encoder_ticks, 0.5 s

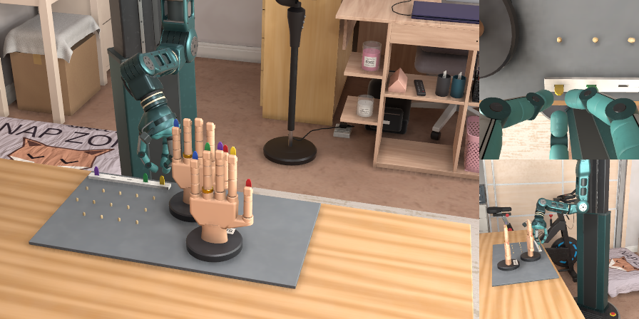R joints 47 -5 110 34 -84 119, 328 -203 921, 0 0 -100, -96 -27 0, 15, tips 0 -16 153, 14 8 153, -14 8 153. Torso joints 832. Base. Camera 1778 -823 1792, -76 44 -48, 50 87 1
2587,1986,3296,2440,1093,3401,15,0,-16,153,14,8,153,-14,8,153,832,0,0,2048

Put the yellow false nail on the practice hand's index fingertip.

2586,1989,3245,2443,1133,3374,15,0,-15,153,14,8,153,-14,8,153,832,0,0,2048
